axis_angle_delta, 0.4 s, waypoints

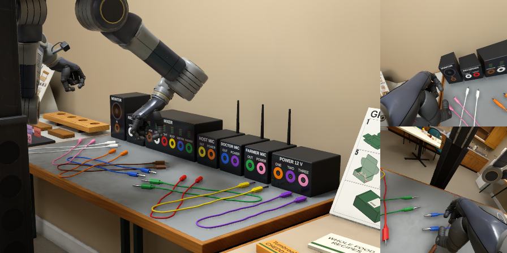R 357 -14 99, -5 -19 -98, -97 26 0, 11, tips 17 28 107, 18 66 108, 6 43 74, -10 40 66, -21 39 60. L 358 420 211, 21 -13 -97, -92 -36 -15, 12, tips 17 -28 106, 17 -66 108, 6 -43 74, -10 -40 66, -21 -39 60. Base. Camera -681 -1439 504, 63 75 -20, 76 -65 0

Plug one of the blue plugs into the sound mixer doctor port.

right position: -1.1 2.5 -5.0; rotation: -0.04 -0.01 1.00 27.1; gripper: 1.1; thumb: 0.0 0.0 0.0; index: 0.0 0.0 0.0; middle: 0.0 0.0 0.0; ring: 0.0 0.0 0.1; little: 0.0 0.0 0.0
left position: 0.0 0.0 0.0; gripper: 1.2; thumb: 0.0 0.0 0.0; index: 0.0 0.0 0.0; middle: 0.0 0.0 0.1; ring: 0.0 0.0 -0.1; little: 0.0 0.0 -0.1
base: 0.0 0.0 0.0
